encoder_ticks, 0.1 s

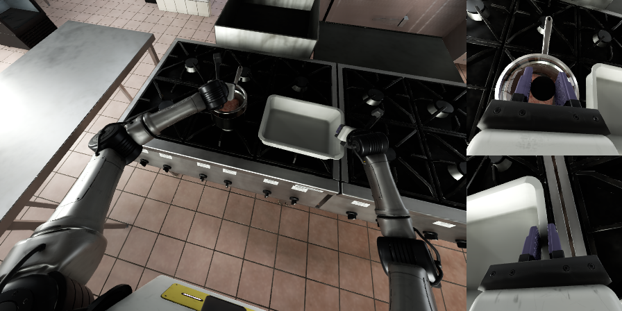R joints 41 37 -35 81 -148 53 30, 706 -343 136, 77 5 -64, -3 -99 -10, 16. L joints 63 32 -64 89 -160 65 58, 716 177 236, 84 1 -54, 1 -100 0, 40. Torso joints 486. Base. Camera 218 15 697, 40 11 -91, 26 -97 0
2511,2466,1655,2965,366,2645,2385,16,2762,2407,1318,3064,228,2784,2713,40,486,0,0,2048

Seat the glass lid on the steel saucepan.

2511,2466,1655,2965,365,2646,2385,13,2763,2402,1318,3063,228,2784,2712,30,486,0,0,2048
